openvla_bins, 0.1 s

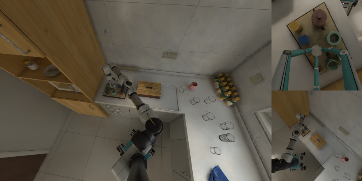R -290 -65 1197, 8 57 82, -93 34 -15, 33, tips 0 -26 198, 23 12 199, -15 8 197. Base. Head -46 59. Camera 1077, 0 -51 -86

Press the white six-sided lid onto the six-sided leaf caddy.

128 130 131 128 128 128 27 128 128 128 128 128 128 128 128 128 128 128 128 128 128
